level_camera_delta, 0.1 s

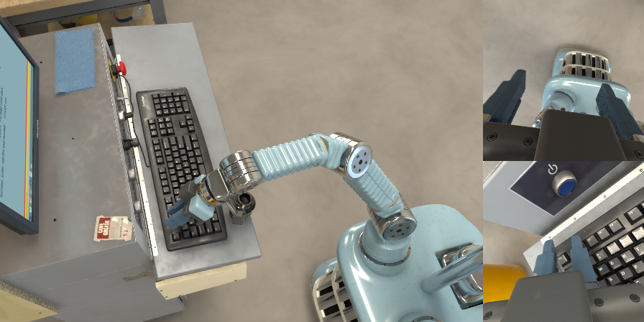R -152 968 347, -69 70 -19, 8 33 94, 22. L 206 988 -33, 0 100 0, -26 0 96, 94. Camera 1068, 0 89 45, 100 0 0

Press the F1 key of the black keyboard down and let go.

R491521498 L500500500
